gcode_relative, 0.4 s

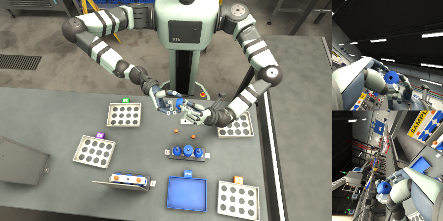R 530 -2 1205, 17 92 36, 91 0 -42, 23, tips 13 16 104, 12 65 105, 5 37 53, -9 36 47. L 532 11 1203, -29 -90 34, -77 1 -63, 23, tips 13 -13 105, 13 -60 105, 5 -37 56, -8 -34 50. Base. Camera 828 13 1771, -43 -8 -90, -10 99 -4

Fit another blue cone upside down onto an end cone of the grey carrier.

T1 G91 G1 X-5.1 Y-23.1 Z-10.9 A-1.0 B-0.5 C0.5 S37.4
T1 M100 (thumb) 0.2 -10.8 0.0
T1 M100 (index) 0.0 8.1 0.0
T1 M100 (middle) 0.0 -1.1 6.0
T1 M100 (ring) 1.0 -2.0 5.1
T2 G91 G1 X7.7 Y21.3 Z-10.5 A1.5 B0.5 C1.0 S8.6
T2 M100 (thumb) -0.1 0.2 -0.6
T2 M100 (index) 0.2 -1.0 0.0
T2 M100 (middle) 0.0 -0.1 0.0
T2 M100 (ring) 0.0 -1.0 -0.7
